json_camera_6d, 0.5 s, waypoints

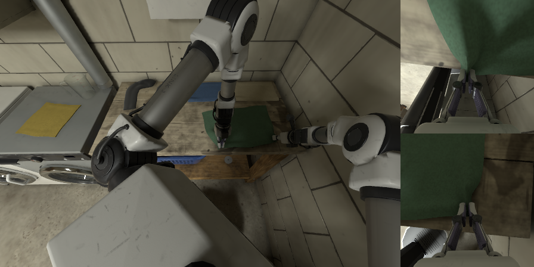R 416 23 751, -6 5 100, 99 -12 7, 5. L 110 59 730, 4 72 69, 99 -12 7, 4. Camera 1550, 0 -54 -84
{"right": {"position": [0.416, 0.023, 0.751], "rotation": [-0.121, -0.992, 0.042, 0.991, -0.118, 0.070], "gripper": 0.005}, "left": {"position": [0.110, 0.059, 0.730], "rotation": [-0.132, -0.680, 0.721, 0.991, -0.118, 0.070], "gripper": 0.004}}

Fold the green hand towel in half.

{"right": {"position": [0.416, 0.022, 0.750], "rotation": [-0.120, -0.992, 0.043, 0.990, -0.117, 0.073], "gripper": 0.004}, "left": {"position": [0.110, 0.058, 0.728], "rotation": [-0.133, -0.678, 0.723, 0.991, -0.116, 0.073], "gripper": 0.003}}
